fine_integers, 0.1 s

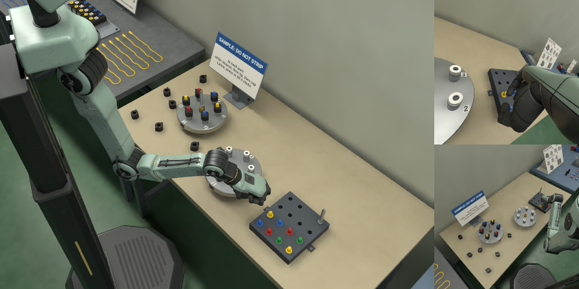R 510 -297 979, 2 0 -100, 91 -41 1, 9, tips 22 36 129, 24 76 131, 8 52 90, -13 48 80. Base. Camera 41 -1093 2328, 25 60 -75, 92 -39 0
50959,-29676,97918,26369,16969,224,907,2249,3627,12919,2367,7643,13077,816,5247,8957,-1327,4825,7993,0,0,0

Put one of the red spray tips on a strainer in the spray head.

51993,-34556,96690,26292,16935,138,902,2243,3650,12915,2365,7647,13082,816,5252,8973,-1329,4806,7955,1,0,-2
